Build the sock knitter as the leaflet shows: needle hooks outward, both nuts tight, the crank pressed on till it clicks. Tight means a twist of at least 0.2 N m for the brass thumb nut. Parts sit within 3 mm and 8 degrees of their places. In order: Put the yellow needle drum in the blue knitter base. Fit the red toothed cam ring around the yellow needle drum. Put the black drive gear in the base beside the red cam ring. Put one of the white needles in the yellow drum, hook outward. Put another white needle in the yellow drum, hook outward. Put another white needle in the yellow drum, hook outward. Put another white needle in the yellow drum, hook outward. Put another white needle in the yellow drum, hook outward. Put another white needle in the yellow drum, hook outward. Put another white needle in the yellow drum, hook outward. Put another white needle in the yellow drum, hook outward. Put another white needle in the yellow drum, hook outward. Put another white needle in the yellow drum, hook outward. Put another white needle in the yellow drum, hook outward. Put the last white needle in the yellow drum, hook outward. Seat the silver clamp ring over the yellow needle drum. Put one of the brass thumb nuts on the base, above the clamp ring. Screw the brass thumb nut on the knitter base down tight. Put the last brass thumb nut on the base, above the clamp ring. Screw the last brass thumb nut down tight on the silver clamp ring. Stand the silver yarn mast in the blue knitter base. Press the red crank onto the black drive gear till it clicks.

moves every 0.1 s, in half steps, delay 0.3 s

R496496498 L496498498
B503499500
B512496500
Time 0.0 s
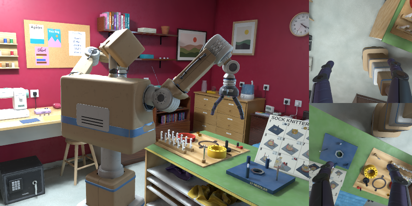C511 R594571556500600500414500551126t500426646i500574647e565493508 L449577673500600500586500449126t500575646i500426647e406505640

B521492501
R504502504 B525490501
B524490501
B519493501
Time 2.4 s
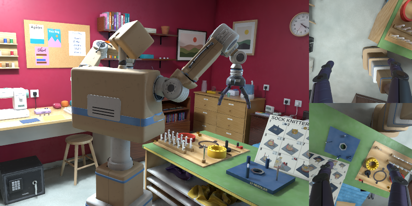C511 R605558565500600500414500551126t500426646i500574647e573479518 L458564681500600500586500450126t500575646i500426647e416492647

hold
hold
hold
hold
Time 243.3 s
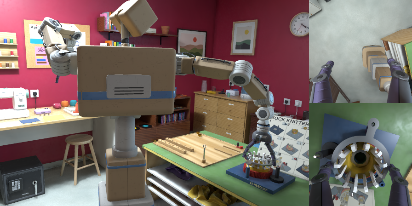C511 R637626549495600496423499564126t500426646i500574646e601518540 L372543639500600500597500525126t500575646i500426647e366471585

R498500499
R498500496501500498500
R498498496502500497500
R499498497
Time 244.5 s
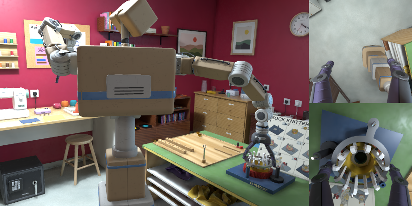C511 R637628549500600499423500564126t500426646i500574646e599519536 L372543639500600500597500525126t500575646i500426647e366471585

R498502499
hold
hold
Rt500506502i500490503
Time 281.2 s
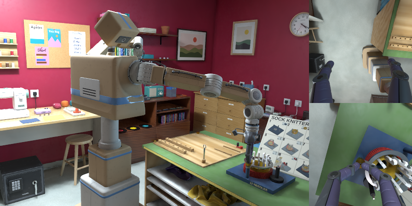C511 R619621535501600500569500572003t500490646i500509646e567533535 L472554719500600500571500430126t500575646i500426647e422481697

R493502499500620500500e498506505
R493500499500614500500
R493492499500572500500i500501501e500500504
R494486501t500497502e500492496
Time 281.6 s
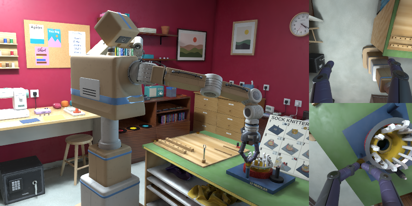C511 R618621535500600500600500491002t500491645i500509646e567533536 L472554719500600500571500430126t500575646i500426647e422481697

R496486500t500499501e501494497
R493490499e501500502
Rt500501499
hold
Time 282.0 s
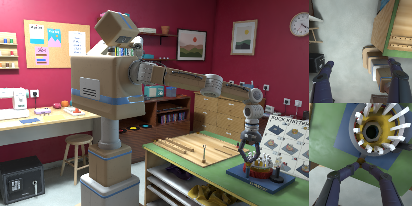C511 R618621535500600500587500451005t500489646i500510647e567532535 L472554719500600500571500430126t500575646i500426647e422481697

R494496501500492500500
R494498501500452500500
R493498499499408498500
R493498499499386498500
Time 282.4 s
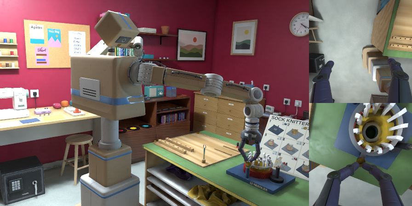C511 R618620535500600500587500451005t500489646i500511647e567532535 L472554719500600500571500430126t500575646i500426647e422481697

R493496499500382500500
R494494501500384500500
R494496501500382500500
R494496501500382500500
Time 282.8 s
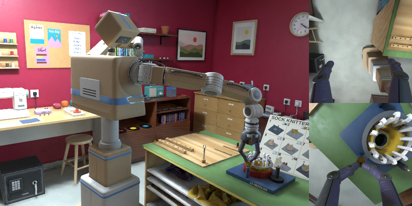C511 R618620535500600500598500518005t500489646i500511647e567530532 L472554719500600500571500430126t500575646i500426647e422481697

R496496500500384500500
R496496500500384500500e501502511
R496496500500380500500
R496496500499382498500e501504506
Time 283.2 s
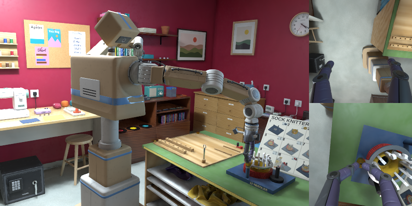C511 R618620535500600500548500588005t500489646i500511647e567527531 L472554719500600500571500430126t500575646i500426647e422481697

R496496500499380498500
R495496498500382500500e500504509
R494496501500384500500e503510510
R494496501500380500500
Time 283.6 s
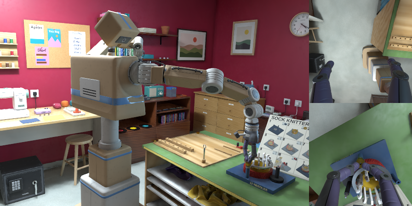C511 R618620535500600500460500592005t500489646i500511647e567527530 L472554719500600500571500430126t500575646i500426647e422481697

R495496498500382500500e503502510
R496496500499382498500e501506506
R496496500499382498500
R493496499500384500500e502504508
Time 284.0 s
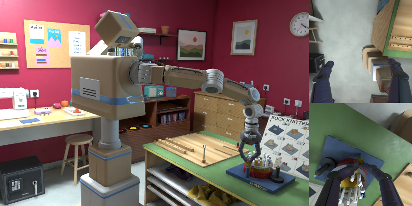C511 R618620535500600500404500527005t500489646i500511647e567527531 L472554719500600500571500430126t500575646i500426647e422481697

R494496501500380500500
R496498500500380500500e499506512
R496496500500390500500
R496502500499432498500
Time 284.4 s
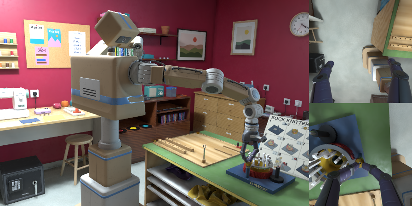C511 R618620535500600500419500442005t500489646i500511647e567527531 L472554719500600500571500430126t500575646i500426647e422481697

R496506500499484498500
R495504498500546500500
R496502500502596499500
R496502500500618500500
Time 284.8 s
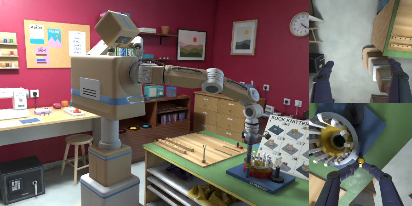C511 R618621535500600500469500405005t500489646i500510647e567527531 L472554719500600500571500430126t500575646i500426647e422481697

R496502500501620502500
R496502500500620500500t500500501
R493502499500622500500
R493502499500622500500i500500501e501516520
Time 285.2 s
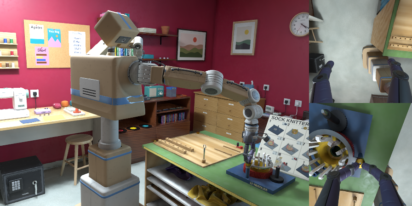C511 R618621535500600500416500445004t500490646i500510646e567531533 L472554719500600500571500430126t500575646i500426647e422481696

R493502499501620502500e500508513
R493502499501622502500t500499501
R493502499500622500500e500508509
R491502500500622500500t500498501e501502497
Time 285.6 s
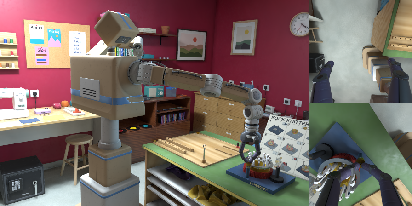C511 R618621535500600500405500531003t500490646i500510646e567533535 L472554719500600500571500430126t500575646i500426647e422481696

R490502498501620502500e499502503
R490502498501620502500e500506509
R491502500501622502500e501506506
R491502500500622500500i500501500e500506504
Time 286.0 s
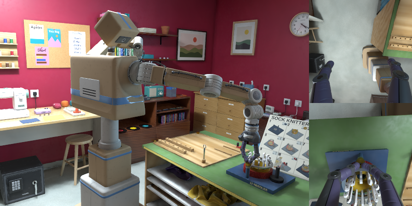C511 R619621535501600500465500594003t500490646i500510647e567533536 L472554719500600500571500430126t500575646i500426647e422481697

R491502500500620500500e501506506
R491502500501622502500e502502508
R491502500501622502500t500497501e501502506
R491502500500620500500e500506504
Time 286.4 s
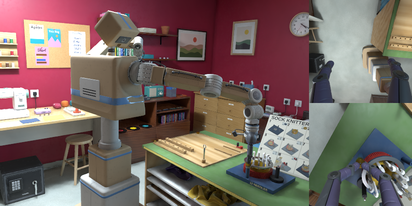C511 R619621535501600500551500586003t500490646i500510647e567533536 L472554719500600500571500430126t500575646i500426647e422481696

R493502499500620500500e499506507
R493502499502622499500t500496501e498508505
R493500499500614500500e499508512
R491494500500572500500
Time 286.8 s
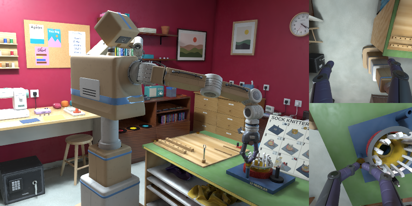C511 R618621535500600500599500513003t500491646i500510646e567533536 L472554719500600500571500430126t500575646i500426647e422481696

R494486501500526500500i500501501
R494486501t500500501
Rt500502500
R491494500i500499499
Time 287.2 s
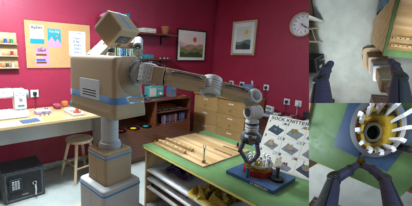C511 R618621535500600500588500452006t500488646i500510646e567533536 L472554719500600500571500430126t500575646i500426647e422481696

Rt500502499
hold
R494496501500492500500
R494498501500450500500
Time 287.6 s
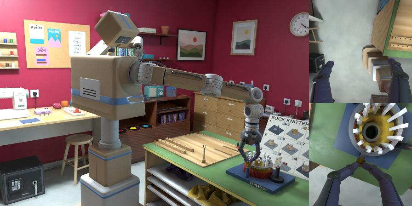C511 R618620535500600500587500450005t500489647i500510647e567532535 L472554719500600500571500430126t500575646i500426647e422481697

R494498501501406497500
R493496499501388497500
R492496497500382500500
R494496501500382500500e501486502
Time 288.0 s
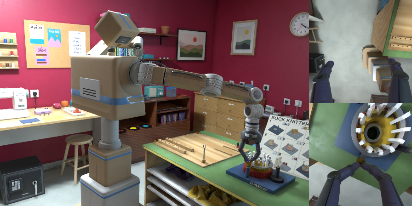C511 R618620535500600500597500474004t500490646i500510646e567531533 L472554719500600500571500430126t500575646i500426647e422481697

R496496502499380498500
R495496498499382498500
R495496498500384500500e500502509
R496496500500382500500
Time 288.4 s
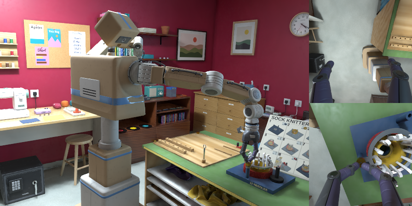C511 R618620535500600500581500559004t500490646i500510646e567528531 L472554719500600500571500430126t500575646i500426647e422481697

R494496501500380500500e501506511
R494496501499380498500
R496496500499384498500e499506507
R496496500500382500500
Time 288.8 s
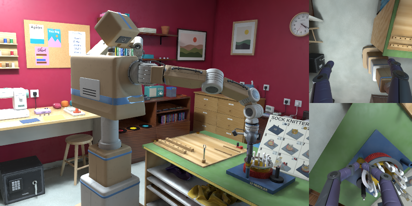C511 R618620535500600500504500600004t500490646i500510646e567527531 L472554719500600500571500430126t500575646i500426647e422481697

R496498500500384500500e502504513
R496496500499380498500e499506507
R494496501499382498500
R496496500499382498500e502504508
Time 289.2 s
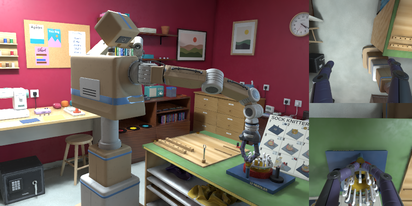C511 R618621535500600500425500566004t500490646i500510646e567527531 L472554719500600500571500430126t500575646i500426647e422481697

R496496500500380500500
R495496498500380500500e501508511
R496496500499382498500
R496496500499384498500e501504506
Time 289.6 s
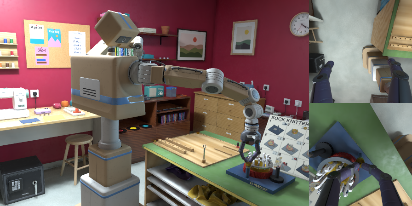C511 R618621535500600500402500483004t500490646i500510646e567527531 L472554719500600500571500430126t500575646i500426647e422481697

R494496501500390500500
R494502501500432500500
R496506500499484498500
R496504500500546500500
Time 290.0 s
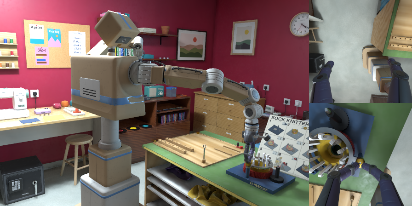C511 R618621535500600500443500418004t500490646i500510646e567527531 L472554719500600500571500430126t500575646i500426647e422481697

R496500497500594500500i500500501
R496502497500616500500
R495502498500624500500t500498501
R495502498500622500500i500501501
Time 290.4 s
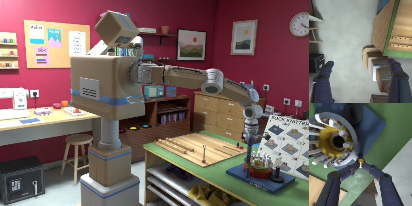C511 R618621535500600500448500414002t500491645i500510646e567529532 L471554719500600500571500430126t500575646i500426647e422481696

R495502498500620500500
R493502499500620500500t500498501i500502501e500518522
R493502499501622502500e501508515
R493502499501622502500t500497501e500504509
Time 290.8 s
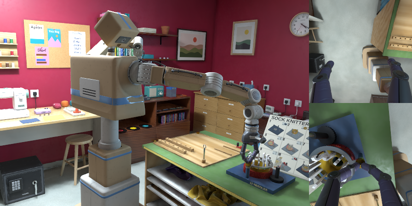C511 R618621535501600500401501487002t500490646i500509646e567533534 L471554719500600500571500430126t500575646i500426647e422481696

R493502499500620500500i500503501e500508509
R493502499500622500500e499506507
R493502499501622502500t500497502e498502505
R493502499501622502500e501502506
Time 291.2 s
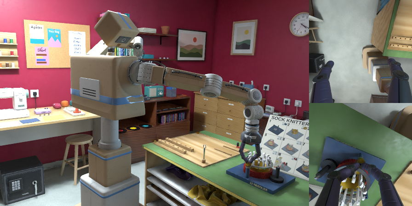C511 R619622535500600500428500569002t500490645i500509646e567533536 L472554719500600500571500430126t500575646i500426647e422481696

R491502500500622500500i500504502
R491502500500620500500t500496502e500506504
R491502500501622502500e501502506
R491502500503622501500t500496502e499508507
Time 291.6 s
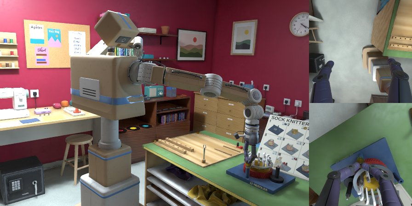C511 R619622535500600500509500600003t500491646i500510646e567533536 L472554719500600500571500430126t500575646i500426647e422481697

R491502500502620499500e499510503
R491502500500622500500t500495501e500506504
R493504499501622502500t500495502e501502506
R494504501501620502500e499502507
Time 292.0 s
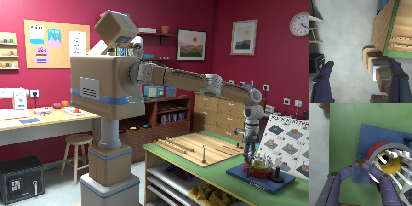C511 R618621535500600500583499555003t500490646i500510647e567534536 L472554719500600500571500430126t500575646i500426647e422481697

R493502499500612500500
R493494499500572500500t500495502
R493486499500526500500
R494486501t500499500i500501500
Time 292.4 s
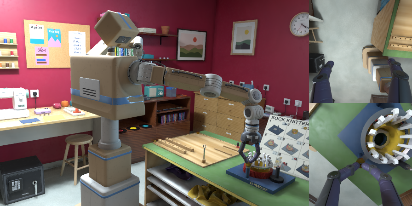C511 R618621535500600500595500469004t500490646i500510647e567533536 L471554719500600500571500430126t500575646i500426647e422481696

Rt500503499i500498499
hold
Rt500503499
R493496499500492500500
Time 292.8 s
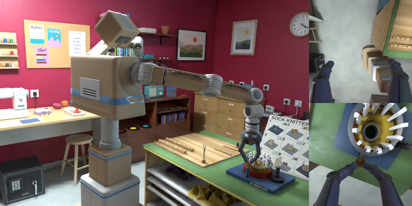C511 R619620535500600500587500450010t500486647i500512648e567533536 L472554719500600500571500430126t500575646i500426647e422481697

R494498501500450500500
R492498502499406498500
R492498502499388498500
R493496499500384500500
